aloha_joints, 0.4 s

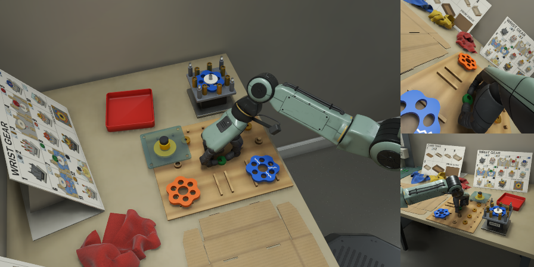R joints 0 10 89 30 -77 -56, 584 112 825, 0 0 -100, 57 82 0, 11, tips 23 35 128, 23 77 130, 8 53 78, -14 51 69. Torso joints 720. Base. Camera 263 716 1786, 34 -53 -77, -85 -52 -2
[0.001, 0.174, 1.548, 0.532, -1.350, -0.980, 0.10, 0.023, 0.035, 0.128, 0.023, 0.077, 0.130, 0.008, 0.053, 0.078, -0.014, 0.051, 0.069, 0.720, 0.000, 0.000, 0.000]

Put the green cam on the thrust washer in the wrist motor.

[-0.002, 0.180, 1.658, 0.517, -1.444, -0.911, 0.00, 0.023, 0.037, 0.127, 0.024, 0.074, 0.129, 0.008, 0.053, 0.079, -0.014, 0.051, 0.069, 0.720, 0.000, 0.000, 0.000]
